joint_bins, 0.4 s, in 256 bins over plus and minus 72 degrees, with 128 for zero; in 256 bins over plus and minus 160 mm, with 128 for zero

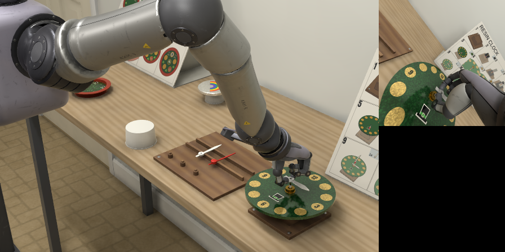R joints 151 57 -21 117 -7 17 -52, 428 -358 77, 6 -2 -100, 100 -2 6, 3, tips 15 27 90, 16 48 92, 6 37 57, -8 35 51. Torso joints 827. Base. Camera -325 -1058 747, 52 72 -47, 80 -60 -4

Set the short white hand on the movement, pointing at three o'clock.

125 132 131 128 130 133 122 1 128 128 128 128 128 128 128 128 128 128 128 128 128 128 128 128
